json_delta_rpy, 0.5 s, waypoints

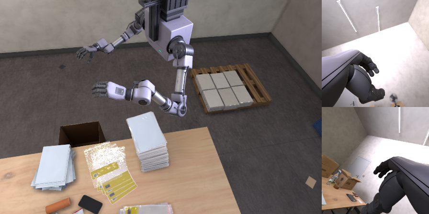R 483 -418 489, 78 26 -57, 54 19 82, 84, tips 15 -3 124, 25 96 125, 5 96 126, -15 97 122, -38 95 107. L 589 243 837, 63 -63 -45, -49 12 -86, 40, tips 15 -19 124, 23 -74 126, 5 -75 125, -13 -75 122, -34 -75 109. Base. Camera 745 924 1608, -37 -46 -81, -82 57 6

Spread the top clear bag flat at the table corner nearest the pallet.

{"right": {"position": {"x": -0.2, "y": -0.4, "z": 0.4}, "rotation": {"roll": 0.0, "pitch": 0.1, "yaw": 0.0}, "thumb": {"thumb_x": 0.1, "thumb_y": 0.0, "thumb_z": 0.0}, "index": {"index_x": -0.2, "index_y": -0.2, "index_z": 0.4}, "middle": {"middle_x": 0.0, "middle_y": -0.2, "middle_z": 0.0}, "ring": {"ring_x": -0.3, "ring_y": -0.4, "ring_z": 0.0}, "little": {"little_x": -0.2, "little_y": 0.0, "little_z": 0.4}}, "left": {"position": {"x": 0.6, "y": -0.6, "z": -0.7}, "grip": 0.43, "thumb": {"thumb_x": 0.1, "thumb_y": 0.1, "thumb_z": 0.0}, "index": {"index_x": 0.3, "index_y": -0.1, "index_z": 0.0}, "middle": {"middle_x": 0.0, "middle_y": 0.1, "middle_z": 0.0}, "ring": {"ring_x": -0.2, "ring_y": 0.2, "ring_z": 0.0}, "little": {"little_x": -0.2, "little_y": 0.2, "little_z": 0.0}}, "base": {"forward": -1.9, "left": -85.5, "turn_left": 18.0}}
